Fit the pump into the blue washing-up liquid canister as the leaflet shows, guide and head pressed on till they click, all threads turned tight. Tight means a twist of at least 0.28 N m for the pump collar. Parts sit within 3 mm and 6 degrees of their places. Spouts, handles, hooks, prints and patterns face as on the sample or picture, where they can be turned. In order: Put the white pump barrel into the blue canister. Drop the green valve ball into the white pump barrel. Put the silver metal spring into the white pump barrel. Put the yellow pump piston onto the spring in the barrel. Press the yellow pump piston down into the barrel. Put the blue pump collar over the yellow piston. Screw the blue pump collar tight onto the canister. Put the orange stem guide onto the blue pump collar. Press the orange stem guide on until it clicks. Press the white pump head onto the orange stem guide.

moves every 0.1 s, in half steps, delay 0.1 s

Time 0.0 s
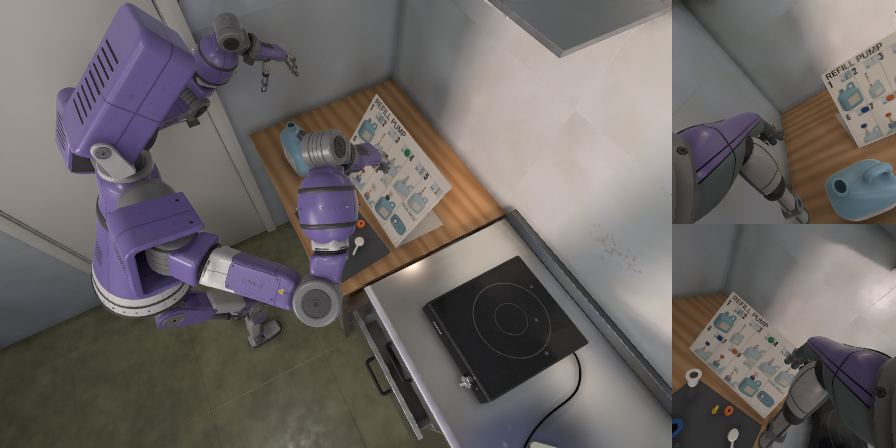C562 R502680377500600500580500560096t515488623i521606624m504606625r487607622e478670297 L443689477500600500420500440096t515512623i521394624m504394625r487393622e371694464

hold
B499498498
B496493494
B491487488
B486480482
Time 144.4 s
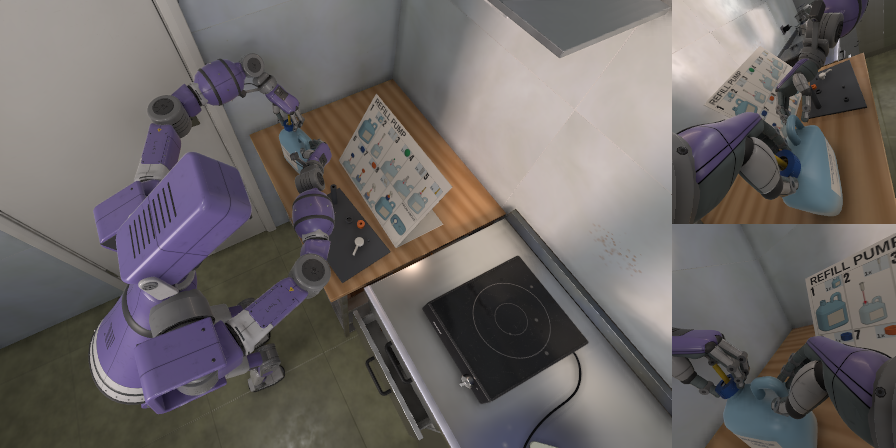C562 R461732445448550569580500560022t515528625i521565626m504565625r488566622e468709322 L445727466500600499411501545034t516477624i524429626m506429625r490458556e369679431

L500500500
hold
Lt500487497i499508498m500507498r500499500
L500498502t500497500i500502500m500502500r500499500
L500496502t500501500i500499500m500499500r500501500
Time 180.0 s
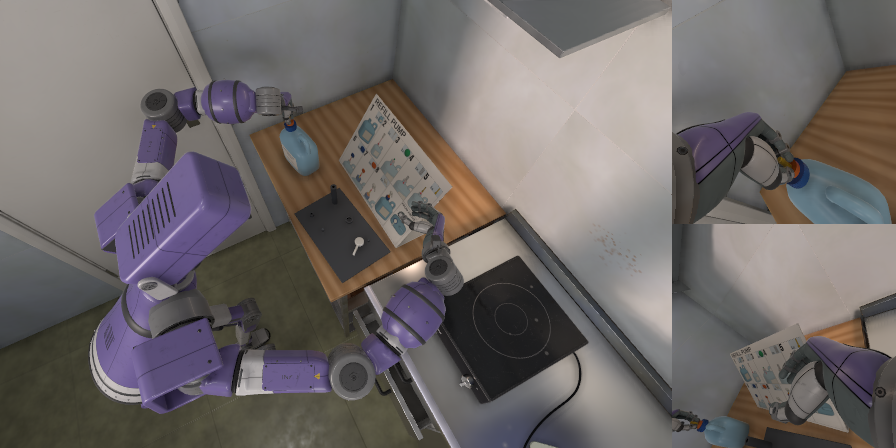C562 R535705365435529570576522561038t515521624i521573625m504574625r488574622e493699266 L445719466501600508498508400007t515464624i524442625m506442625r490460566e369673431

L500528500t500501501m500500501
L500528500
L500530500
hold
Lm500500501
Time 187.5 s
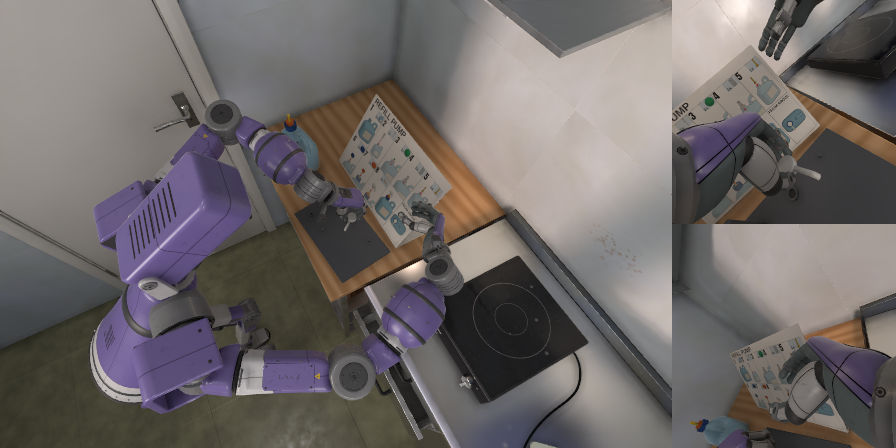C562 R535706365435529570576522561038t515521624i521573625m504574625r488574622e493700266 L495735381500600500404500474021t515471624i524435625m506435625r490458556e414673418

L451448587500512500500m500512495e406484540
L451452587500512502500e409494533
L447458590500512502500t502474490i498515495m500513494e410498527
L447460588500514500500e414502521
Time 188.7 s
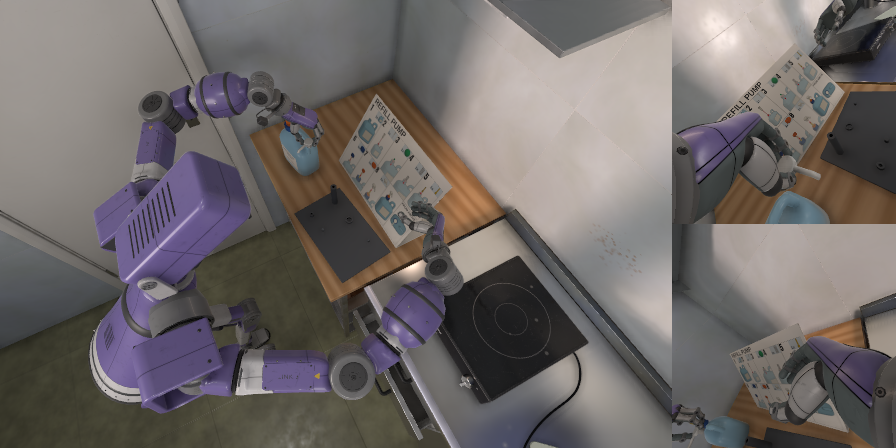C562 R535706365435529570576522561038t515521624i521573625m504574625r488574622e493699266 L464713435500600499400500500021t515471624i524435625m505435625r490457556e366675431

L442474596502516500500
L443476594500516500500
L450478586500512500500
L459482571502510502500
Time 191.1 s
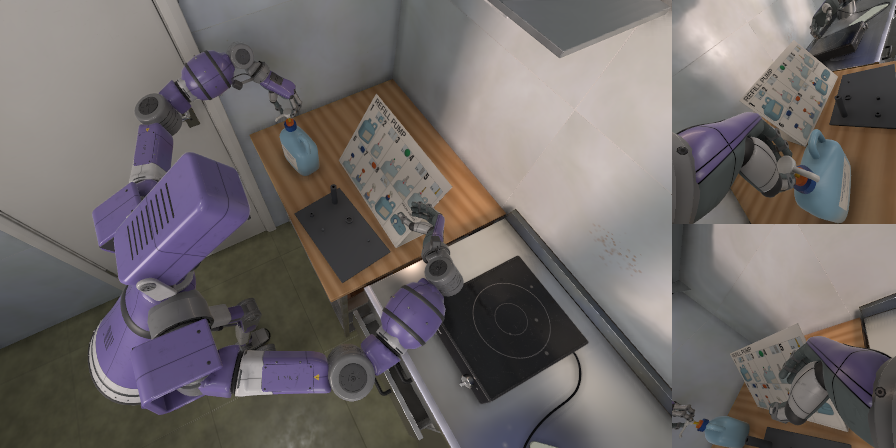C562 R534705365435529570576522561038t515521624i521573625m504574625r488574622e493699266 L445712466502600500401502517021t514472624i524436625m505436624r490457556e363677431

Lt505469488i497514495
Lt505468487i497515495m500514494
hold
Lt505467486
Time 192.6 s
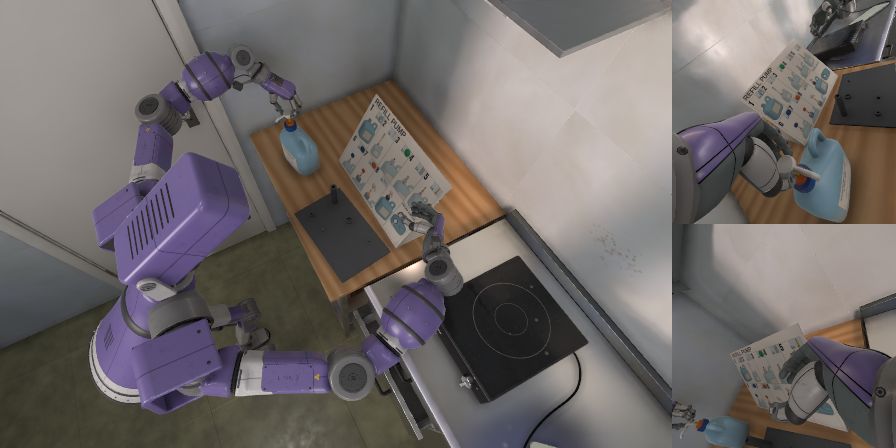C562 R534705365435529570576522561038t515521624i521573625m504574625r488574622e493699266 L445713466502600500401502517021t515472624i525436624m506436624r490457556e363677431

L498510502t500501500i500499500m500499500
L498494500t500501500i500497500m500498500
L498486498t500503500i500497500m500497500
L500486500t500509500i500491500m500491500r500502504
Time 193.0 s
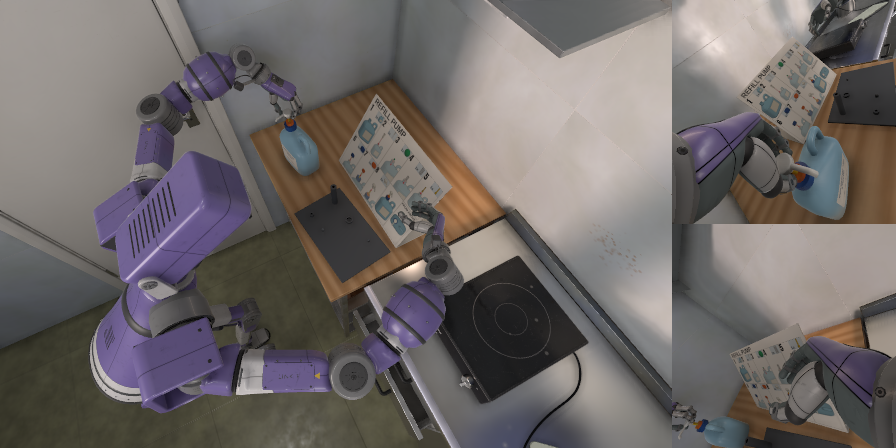C562 R535706365435529570576522561038t515521624i521573625m504574625r488574622e493699266 L445714467501600500401501517025t515474624i525434625m506434624r490457556e363677431

L502488502t500509501i499490501m500490501r500503506
L502486500r500503507
L500480500t500503500r500501506
L500462500r500500504
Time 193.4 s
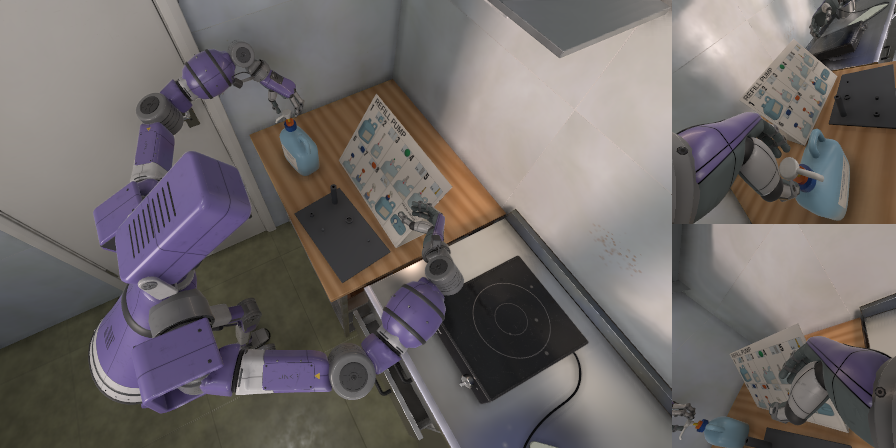C562 R535705365435529570576522561038t515521624i521573625m504574625r488574622e493699266 L445711466501600500401501517045t515483625i524423626m506423625r490460562e364677431

L500446500
L500434500r500500501
L500436500r500500501
L500452500
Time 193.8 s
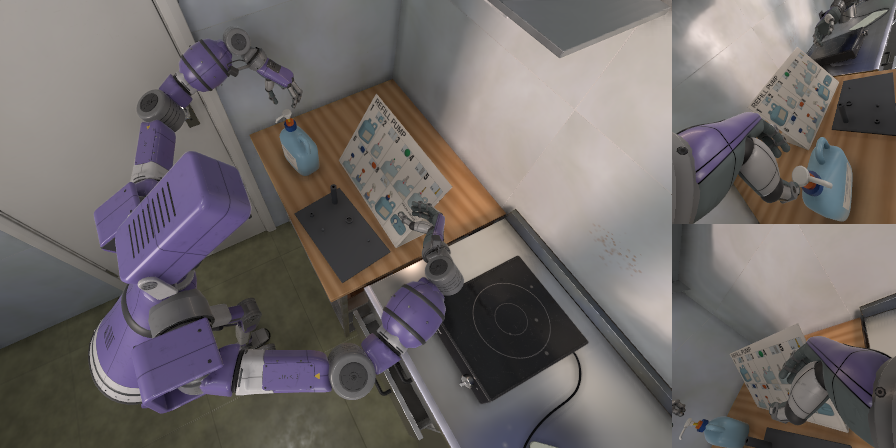C562 R535706365435529570576522561038t515521624i521573625m504574625r488574622e493699266 L445699467501600500401501517046t515484624i524423626m506423625r490460565e366674431

L500470500
L500486500
hold
hold
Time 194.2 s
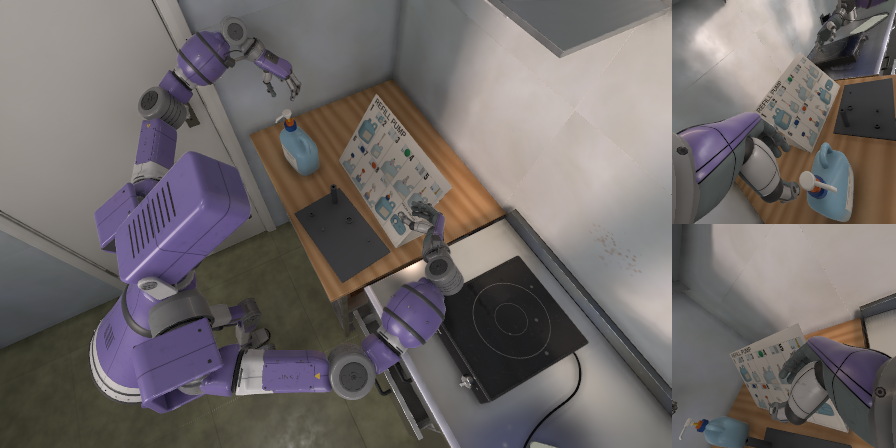C562 R535706365435529570576522561038t515521624i521573625m504574625r488574622e493699266 L445694467501600500401501517046t515484624i524423626m506423625r490460566e368671430

hold
hold
hold
hold
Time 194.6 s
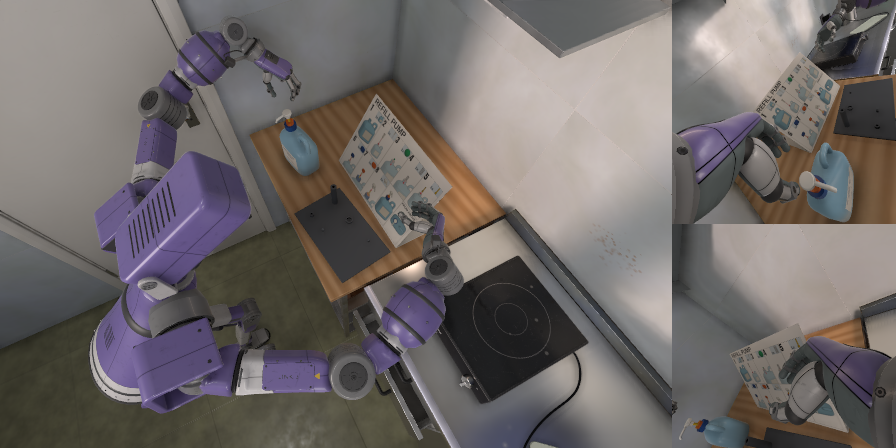C562 R535706365435529570576522561038t515521624i521573625m504574625r488574622e493699266 L445694466501600500401501517046t515484624i524423626m506423625r490460566e368671430

hold
hold
hold
hold
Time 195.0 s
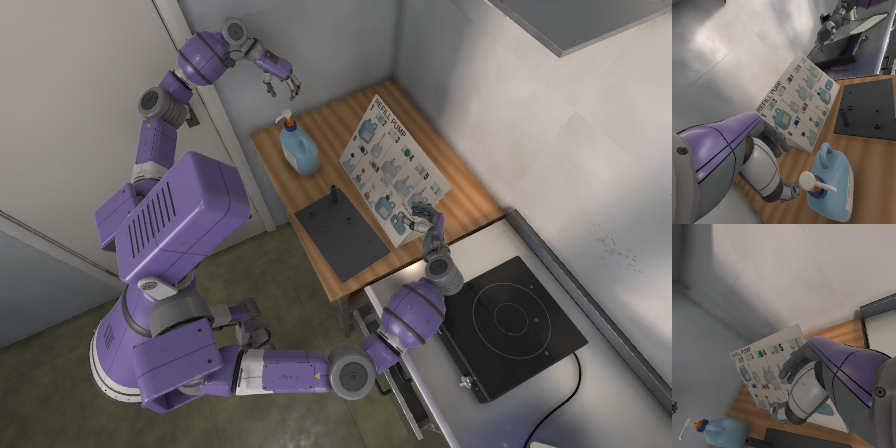C562 R535706365435529570576522561038t515521624i521573625m504574625r488574622e493699266 L445694466501600500401501517046t515484624i524423626m506423625r490460566e368671430

done
